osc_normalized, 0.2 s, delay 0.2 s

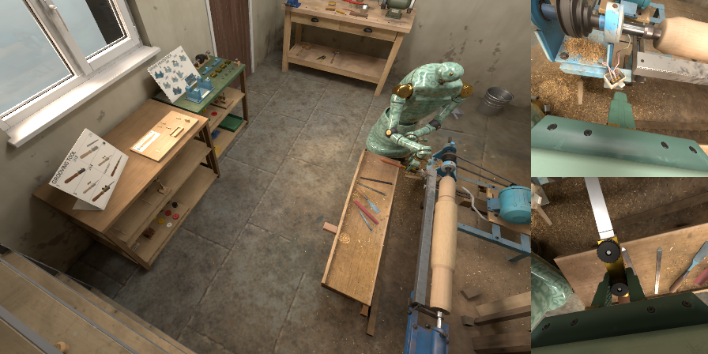R 607 -157 511, -6 -8 -99, 88 -47 -1, 24. L 458 10 481, 37 59 -72, 84 -54 -1, 0. Base. Camera 1824 -1341 2059, -60 2 -80, 4 100 0

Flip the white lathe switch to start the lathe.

[0.006, -0.001, -0.032, 0.009, -0.008, -0.002, 1.00, 0.009, 0.005, -0.034, 0.011, -0.009, -0.001, 1.00, 0.000, 0.000, 0.000]
